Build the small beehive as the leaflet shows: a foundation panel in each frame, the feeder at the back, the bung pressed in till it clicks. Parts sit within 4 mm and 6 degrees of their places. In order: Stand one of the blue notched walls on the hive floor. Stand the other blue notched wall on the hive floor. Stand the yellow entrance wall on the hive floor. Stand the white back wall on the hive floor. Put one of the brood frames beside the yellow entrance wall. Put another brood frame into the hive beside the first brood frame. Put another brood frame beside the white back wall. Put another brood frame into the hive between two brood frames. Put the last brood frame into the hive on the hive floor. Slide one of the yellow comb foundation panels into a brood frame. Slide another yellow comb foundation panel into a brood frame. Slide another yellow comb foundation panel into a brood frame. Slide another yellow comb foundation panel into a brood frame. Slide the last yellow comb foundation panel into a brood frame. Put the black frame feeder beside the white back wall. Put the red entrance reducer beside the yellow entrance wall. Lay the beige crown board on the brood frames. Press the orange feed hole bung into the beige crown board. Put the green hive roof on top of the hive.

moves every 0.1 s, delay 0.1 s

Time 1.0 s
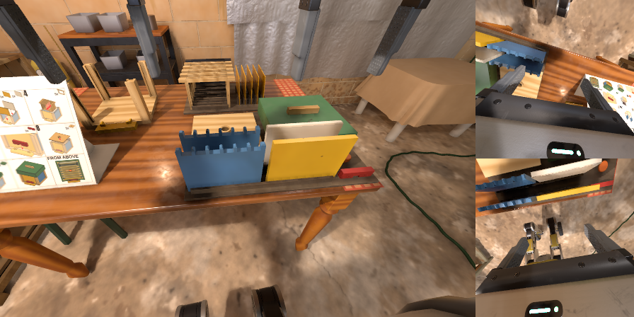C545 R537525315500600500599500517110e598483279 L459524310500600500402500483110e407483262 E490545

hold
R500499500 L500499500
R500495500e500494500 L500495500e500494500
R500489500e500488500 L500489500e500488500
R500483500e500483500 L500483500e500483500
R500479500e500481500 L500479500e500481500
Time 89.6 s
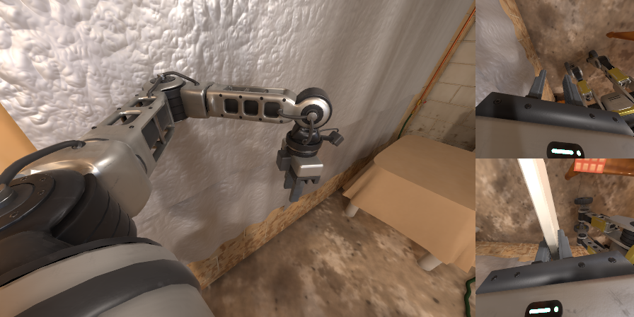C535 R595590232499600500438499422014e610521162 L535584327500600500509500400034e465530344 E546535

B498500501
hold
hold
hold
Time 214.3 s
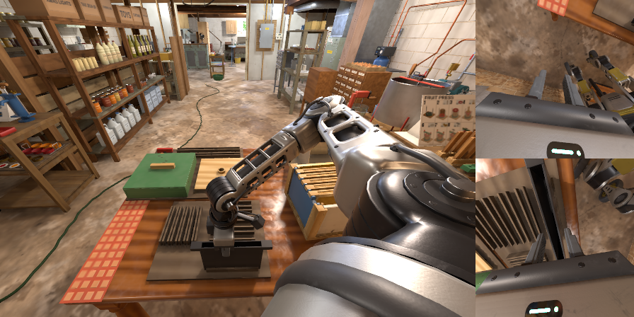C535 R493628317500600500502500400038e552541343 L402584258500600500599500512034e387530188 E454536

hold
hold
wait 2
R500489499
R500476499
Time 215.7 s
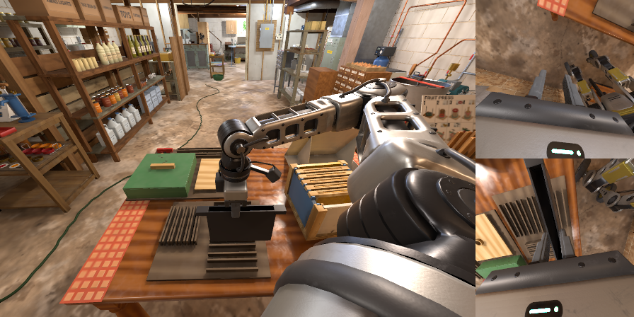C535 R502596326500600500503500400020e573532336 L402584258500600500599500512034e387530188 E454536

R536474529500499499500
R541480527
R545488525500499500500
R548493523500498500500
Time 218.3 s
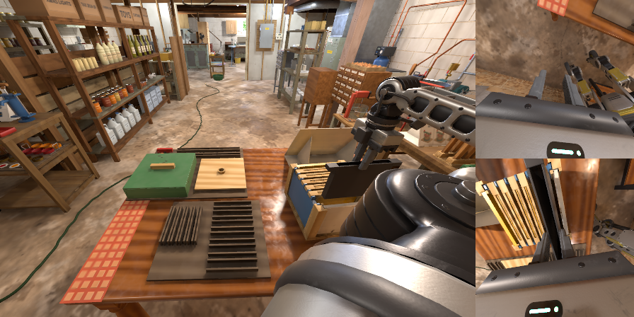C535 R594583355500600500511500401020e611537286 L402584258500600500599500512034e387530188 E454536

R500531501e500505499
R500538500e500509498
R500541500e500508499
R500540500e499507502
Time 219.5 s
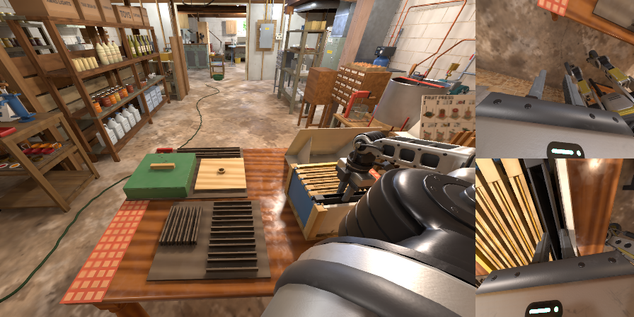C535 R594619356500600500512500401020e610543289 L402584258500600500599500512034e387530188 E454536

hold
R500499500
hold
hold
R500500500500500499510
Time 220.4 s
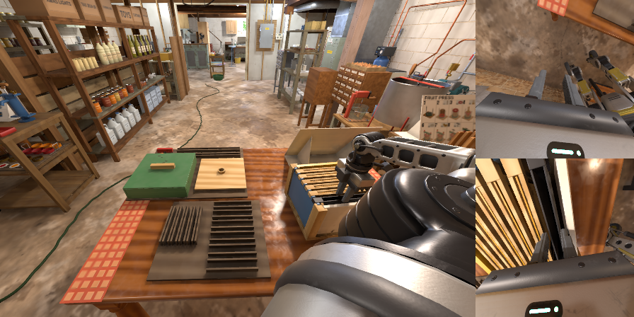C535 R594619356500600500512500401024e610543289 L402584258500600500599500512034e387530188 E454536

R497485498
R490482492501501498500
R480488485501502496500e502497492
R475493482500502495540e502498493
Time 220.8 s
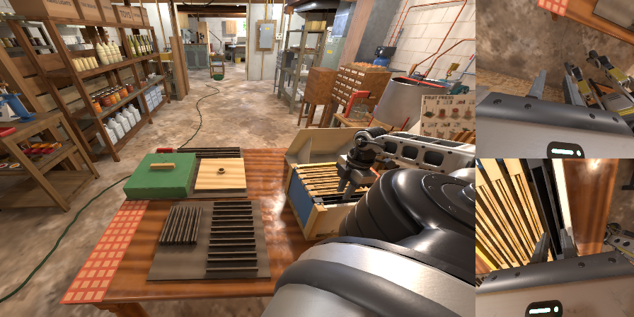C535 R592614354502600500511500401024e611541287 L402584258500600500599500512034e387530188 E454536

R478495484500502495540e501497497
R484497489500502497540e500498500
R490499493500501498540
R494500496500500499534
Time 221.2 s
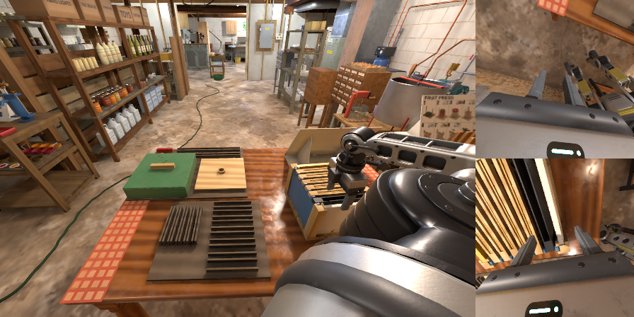C535 R583612348508600501508500400076e612541285 L402584258500600500599500512034e387530188 E454536

hold
hold
hold
B500500503
B500500513
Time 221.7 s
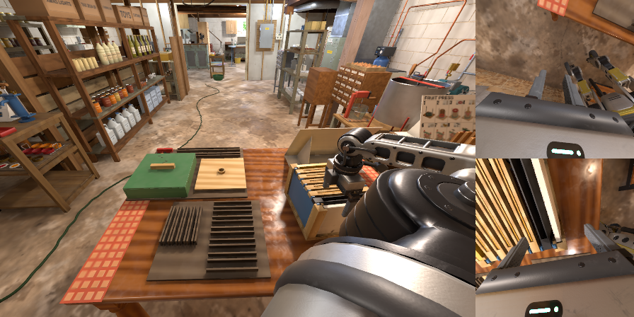C535 R581612346509600501508500400110e611540286 L402584258500600500599500512034e387530188 E454536

B500500527
R499499500 B500500540
L499500499 B500500551
R499500500 B500500560
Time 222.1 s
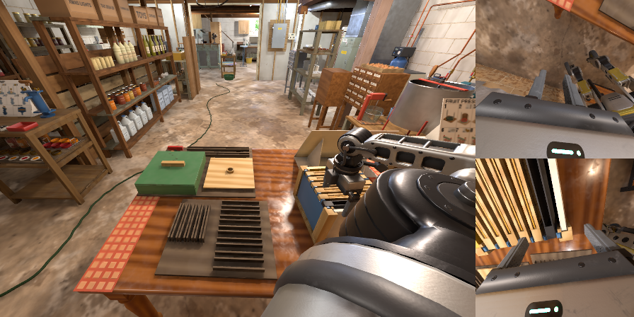C535 R581612347509600501508500400110e611540286 L402584258500600500599500512034e387530188 E454536

L500500499 B500500567
R499500501 B500500572
B500500573
R500500500 B500500571
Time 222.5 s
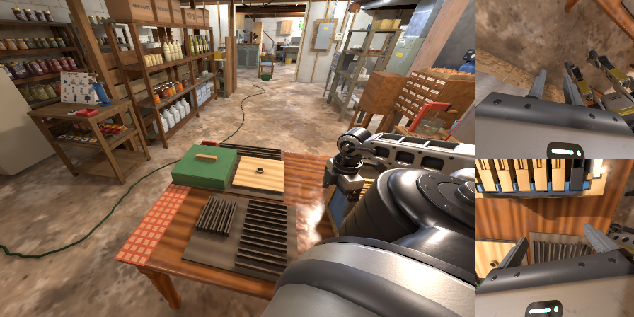C535 R580612347509600501508500400110e611540286 L402584258500600500599500512034e387530187 E454536

B500500567
B500500560
B500500550
R501500500 B500500539
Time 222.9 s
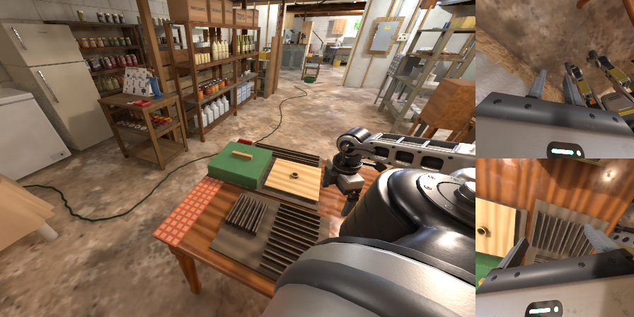C535 R580612347509600501508500400110e611540286 L402584258500600500599500512034e387530187 E454536

B500500527
R501500499 L500500501 B500500513
R501500499 B504500506
L501500501 B513500511
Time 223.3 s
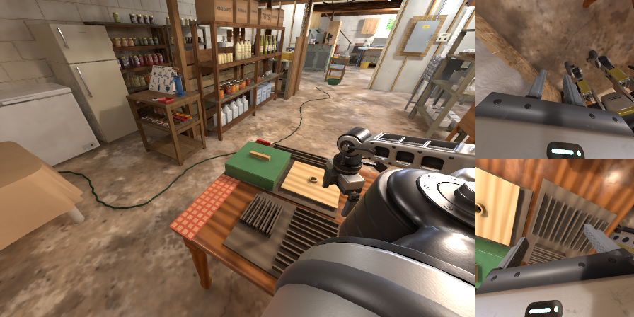C535 R581612347509600501508500400110e611540286 L402584258500600500599500512034e387530187 E454536

B526501523
L498501501 B538501534
B547502542
R499500501 L499501500 B554502549
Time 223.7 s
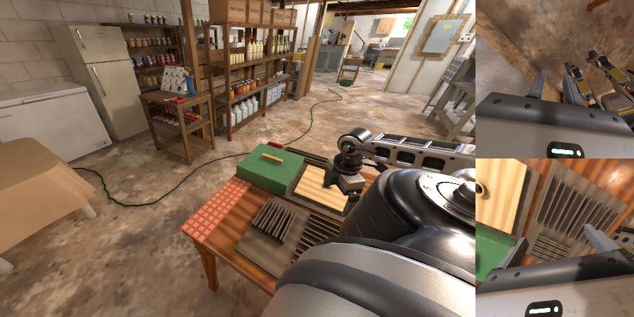C535 R581612347509600501508500400110e611540286 L402584258500600500599500512034e387530188 E454536

R499500501 B560503554
B564503557
B564503558
B562503556
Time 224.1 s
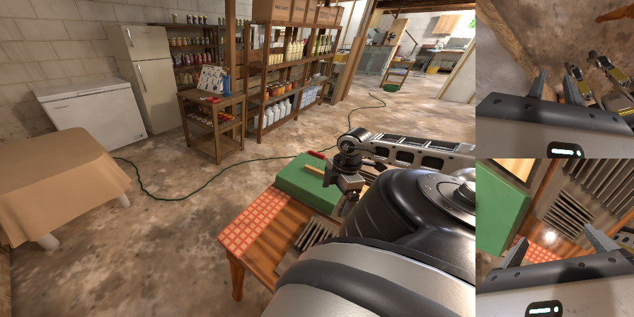C535 R581612347509600501508500400110e611540286 L402584258500600500599500512034e387530187 E454536

L500499499 B558503552
B551503546
B543502539
B533501530
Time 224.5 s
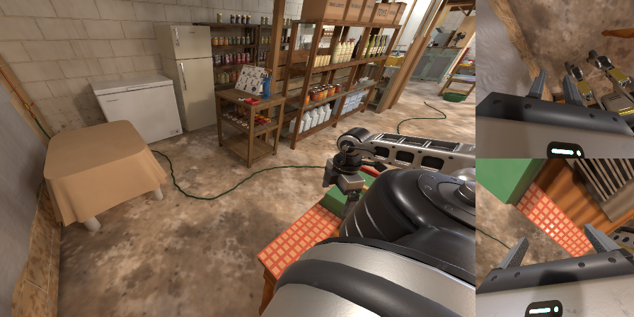C535 R581612347510600501508500400110e612540286 L402584258500600500599500512034e387530187 E454536

B521501520
R502500499 B509500509
L502499500 B503500501
R502500499 L502499500 B504500496
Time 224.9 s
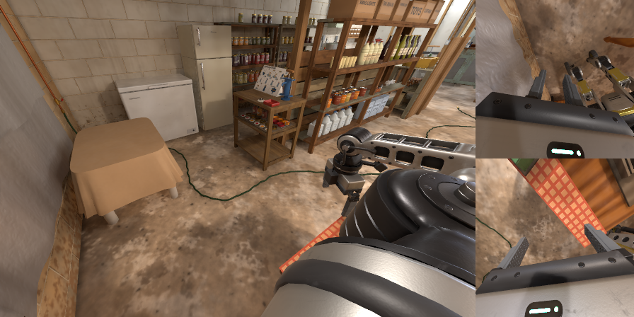C535 R581612347510600501508500400110e612540286 L402584258501600500599499512034e388530187 E454536

B508500492
B513500489
B517500486
B521499483
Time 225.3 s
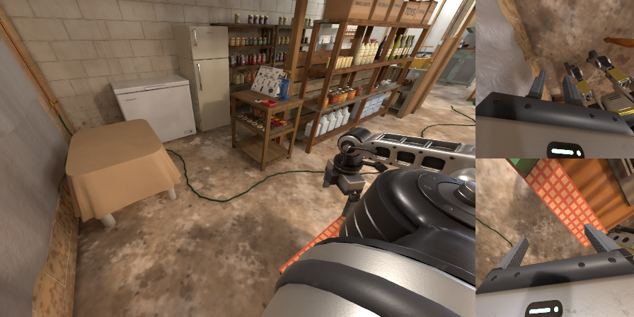C535 R581612347509600501508500400110e611540286 L402584258500600500599500512034e387530188 E454536

B524499480
R500500500 B527499477
L500500501 B531499473
B535499470
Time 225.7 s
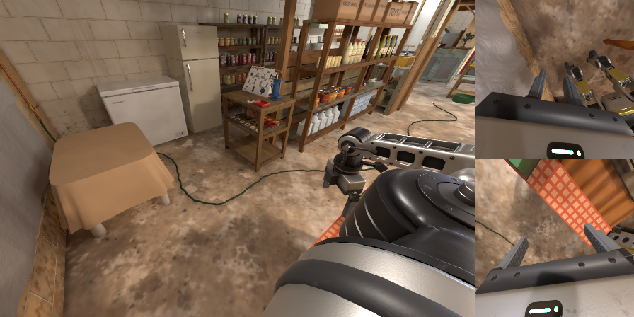C535 R581612347509600501508500400110e611540286 L402584258500600500599500512034e387530188 E454536

R500501500 B538499468
B541499465
B544499462
B547498459
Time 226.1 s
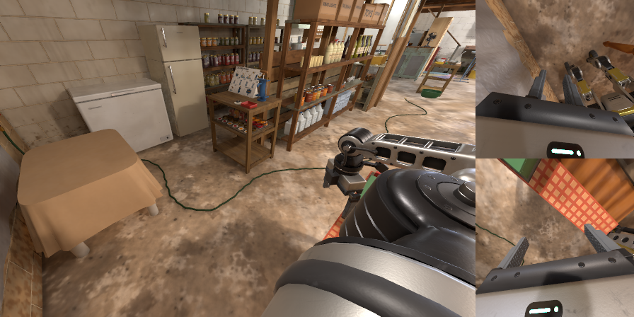C535 R581612346509600501508500400110e611540285 L402584259500600500599500512034e387530188 E454536

B550498457
B552498454
B555498452
R501500500 B558497450
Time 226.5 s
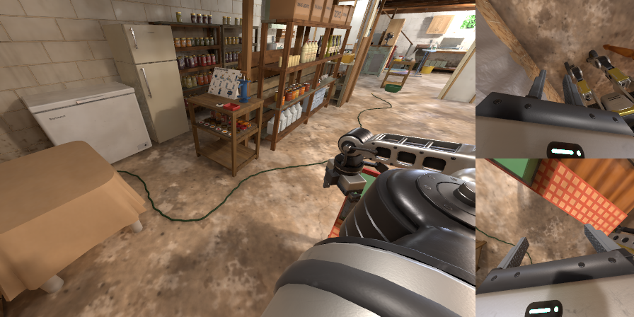C535 R581612346509600501508500400110e612540285 L402584259500600500599500512034e387530188 E454536

L500501501 B561497448
B563497446
B564497444
B566496442
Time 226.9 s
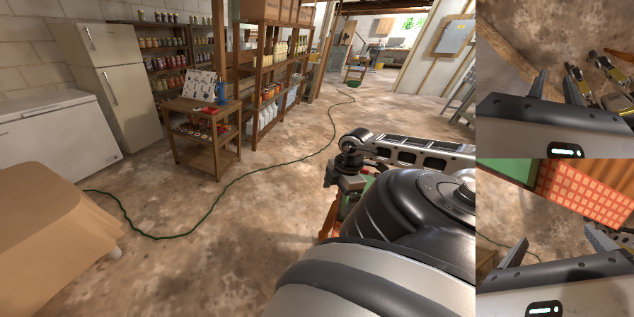C535 R581612346509600501508500400110e612540285 L402584259500600500599500512034e387530188 E454536

B568496441
B570496440
B571496438
B572496437
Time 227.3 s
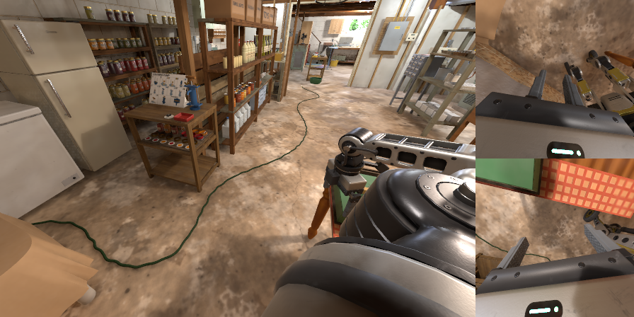C535 R581612346509600501508500400110e612540285 L402584259500600500599500512034e387530188 E454536

B573496437
B574496437
B574495436
B574495435
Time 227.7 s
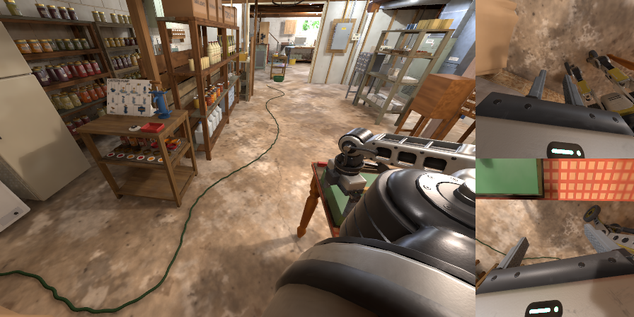C535 R581612346509600501508500400110e612540285 L402584259500600500599500512034e387530188 E454536

B575496435
B575496435
B575495435
B574495436
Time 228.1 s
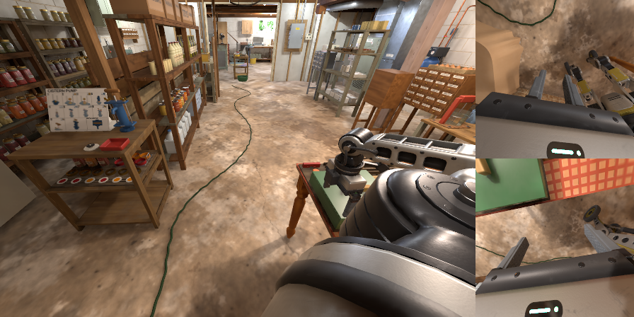C535 R581612346509600501508500400110e612540285 L402584259500600500599500512034e387530188 E454536

B573496436
B572496437
B572496438
B571496439
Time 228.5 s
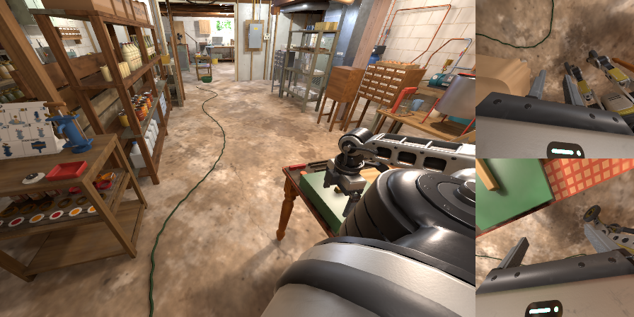C535 R581612346509600501508500400110e612540285 L402584259500600500599500512034e387530188 E454536

B569496440
B567497441
B566497443
B564497445
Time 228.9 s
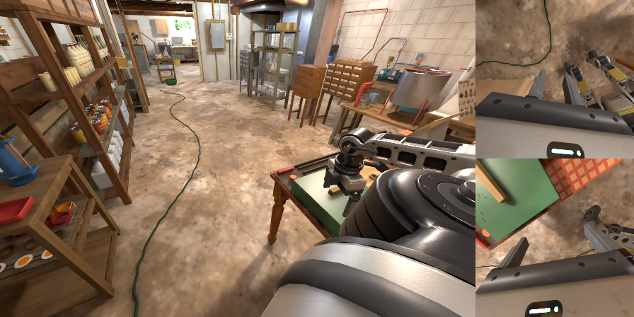C535 R581612346509600501508500400110e612540285 L402584259500600500599500512034e387530188 E454536

B562497447
B559497448
B557497450
B555498453
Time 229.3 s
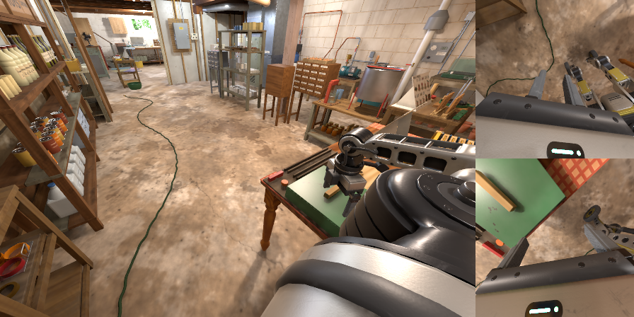C535 R581612346509600501508500400110e612540285 L402584259500600500599500512034e387530188 E454536

B552498455
B549498458
B546498460
R500500500 B543499463
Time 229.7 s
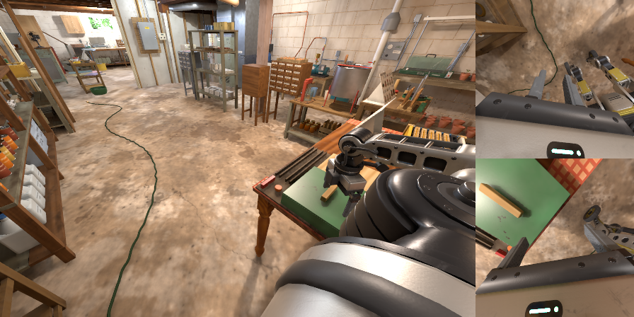C535 R581612346509600501508500400110e612540285 L402584259500600500599500512034e387530188 E454536

B540499465
B536499468
B533499472
B530499475
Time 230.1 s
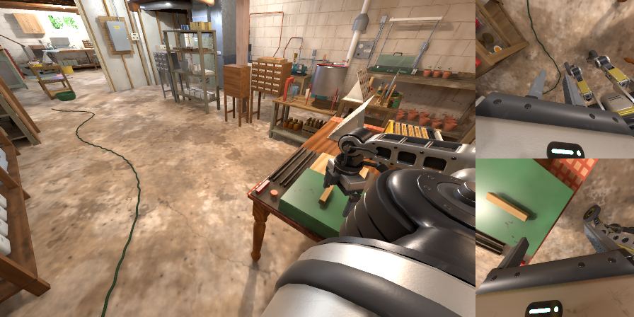C535 R581612346509600501508500400110e612540285 L402584259500600500599500512034e387530188 E454536

R500500500 B526499477
B522500480
R500500500 L500499499 B518500484
B515500488
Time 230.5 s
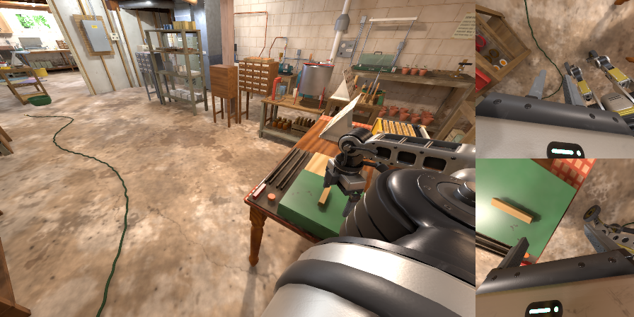C535 R581612346509600501508500400110e612540285 L402584259500600500599500512034e387530188 E454536

L500500499 B511500491
B507500493
R500500500 B504500497
hold
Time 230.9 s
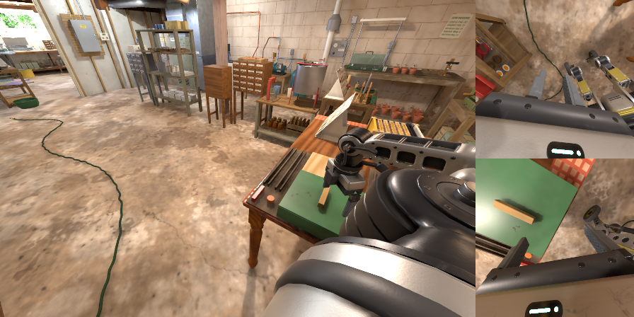C535 R581612346509600501508500400110e612540285 L402584258500600500599500512034e387530188 E454536

hold
hold
hold
B500500495
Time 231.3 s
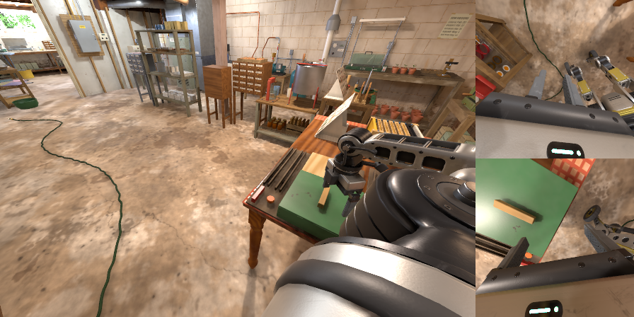C535 R581612347509600501508500400110e611540286 L402584258500600500599500512034e387530188 E454536

B500500487
B500500483
B500500488
B504500494
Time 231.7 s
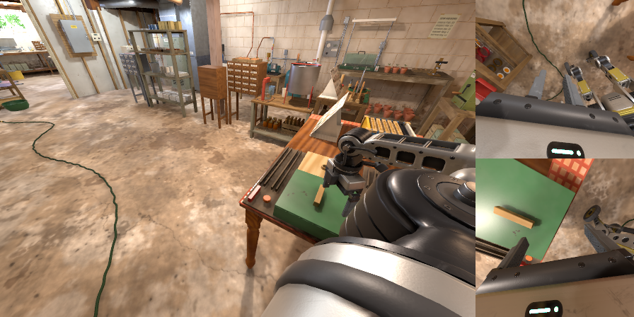C535 R581612346509600501508500400110e611540286 L402584258500600500599500512034e387531188 E454536

B510500495
B519500490
B527500484
B535499479
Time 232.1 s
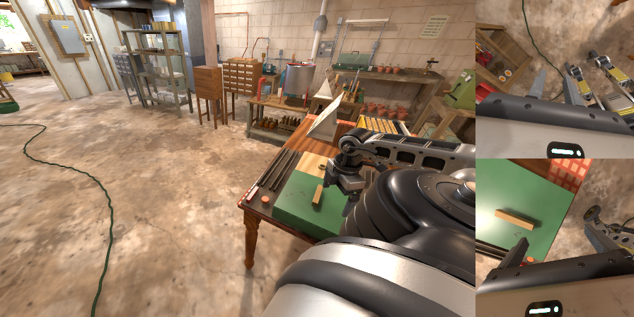C535 R581612347509600501508500400110e611540286 L402584258500600500599500512034e387531188 E454536

R500500500 B542499475
B549499471
B555498467
B560498465
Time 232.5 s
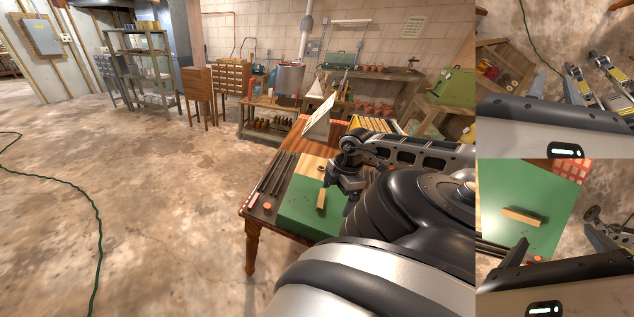C535 R581612346509600501508500400110e611540286 L402584258500600500599500512034e387531188 E454536

L500500502 B563498463
B566498461
B568497459
B569497458
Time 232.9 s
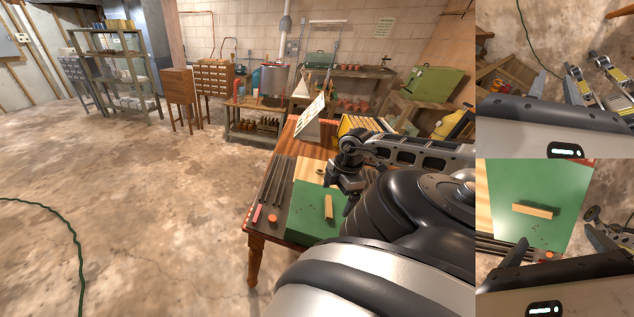C535 R581612346509600501508500400110e612540286 L402584259500600500599500512034e387530188 E454536

B569497459
B567498460
B565498461
B562498463
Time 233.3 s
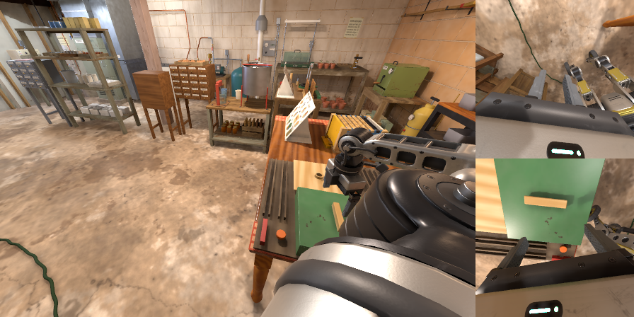C535 R581612346509600501508500400110e612540285 L402584259500600500599500512034e387530188 E454536

B558498465
B553498468
L501500499 B547498472
B540499476
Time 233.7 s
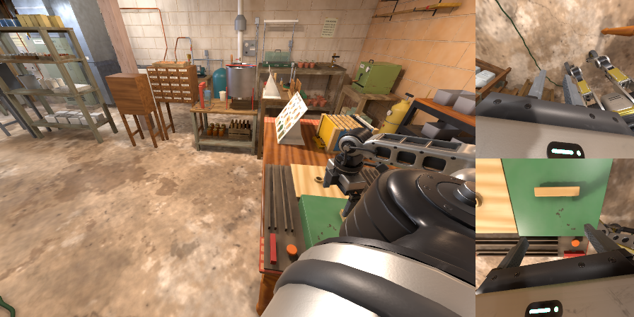C535 R581612346509600501508500400110e612540285 L402584259500600500599500512034e387530188 E454536

B533500481
B525500485
R500500500 B517500490
L501499499 B508500495
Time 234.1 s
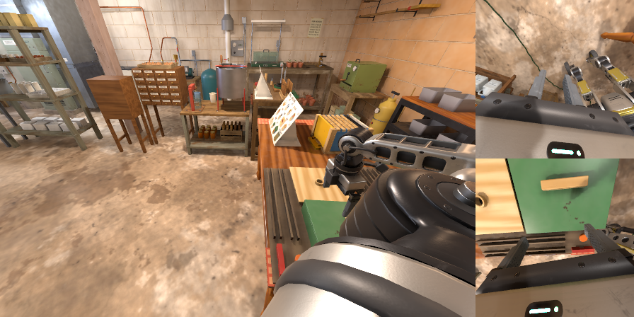C535 R581612346509600501508500400110e612540285 L403584259500600500599500512034e387530188 E454536

hold
hold
hold
hold
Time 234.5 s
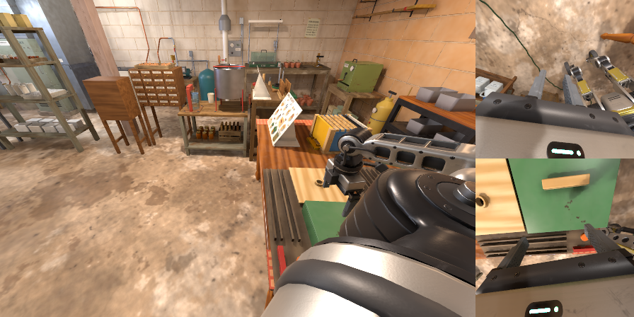C535 R581612347509600501508500400110e611540286 L402584258500600500599500512034e387531188 E454536

hold
hold
R490506493500501498500
R478514486500502496500
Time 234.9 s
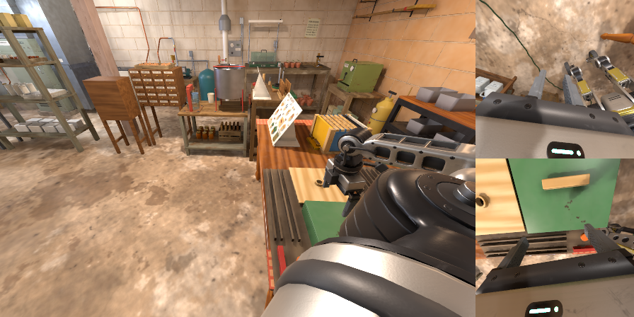C535 R581612347509600501508500400110e611540286 L402584258500600500599500512034e387530188 E454536

R469520481500503495500e495501518
R464525478500503494500e492502527
R463528477501503493500e487501537
R464530477500503493500e478494551
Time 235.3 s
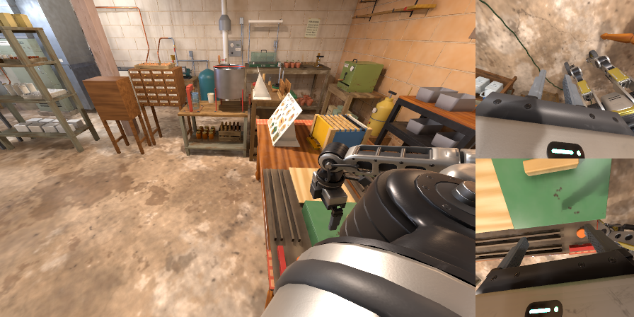C535 R569620339517599500504500400110e609540294 L402584258500600500599500512034e387530188 E454536

R464531477500504494500e466492562
R464531477500504494500e455497565
R464530477500504494500e447508559
R465528478500503494500e445518547
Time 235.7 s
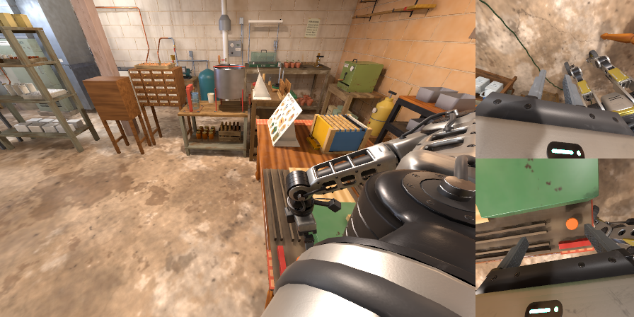C535 R553634329527596500499500400110e595538319 L402584258500600500599500512034e387531188 E454536

R470524481500503495500e454521533
R476519483499503497500
R485513491
R493510496500500499500
